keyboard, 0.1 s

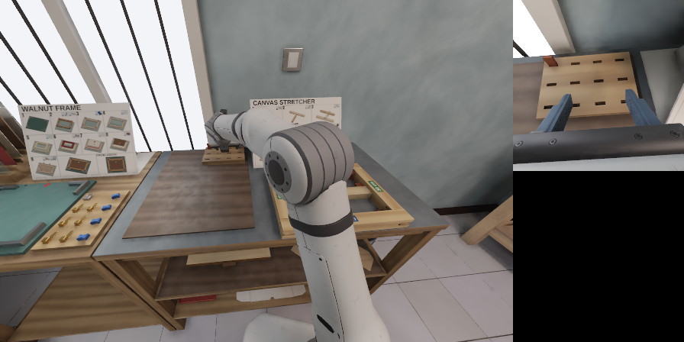R -130 366 670, -6 71 70, 100 -1 9, 75. Base. Camera 461, 0 60 80, 100 0 0

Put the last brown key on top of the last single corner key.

> a22 r1 w11 i2
